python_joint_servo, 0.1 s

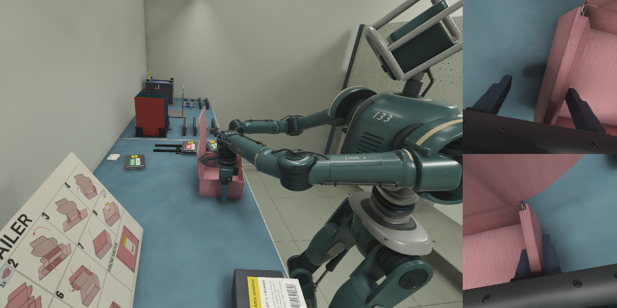R joints 38 52 -42 90 50 -68 26, 558 -352 23, 45 1 -89, 1 -100 -1, 9. L joints 74 -12 -86 48 73 -85 60, 503 -104 36, 0 0 -100, 0 -100 0, 80. Torso joints 442. Base. Camera 520 659 532, -4 -91 -41, -100 0 9
right.servo_j([0.659, 0.903, -0.733, 1.574, 0.869, -1.188, 0.452])
right.gripper.move(0.009)
left.servo_j([1.288, -0.210, -1.495, 0.833, 1.282, -1.484, 1.046])
left.gripper.move(0.080)
torso.move(0.442)
base.move(0.000, 0.000, 0.000)

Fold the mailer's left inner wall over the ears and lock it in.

right.servo_j([0.645, 0.907, -0.727, 1.579, 0.871, -1.166, 0.459])
right.gripper.move(0.000)
left.servo_j([1.291, -0.185, -1.528, 0.900, 1.207, -1.428, 1.104])
left.gripper.move(0.040)
